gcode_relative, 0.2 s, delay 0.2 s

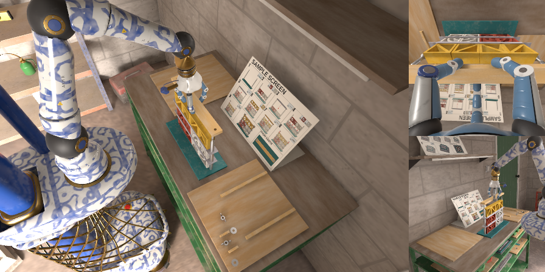R 483 19 284, 9 -3 -100, 50 87 2, 56, tips 0 -37 147, 34 19 147, -27 16 148. Base. Camera 202 -577 992, 28 51 -81, 88 -48 0

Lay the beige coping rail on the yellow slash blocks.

G91 G1 X0.0 Y0.5 Z0.2 A0.0 B0.0 C0.0 S41.2
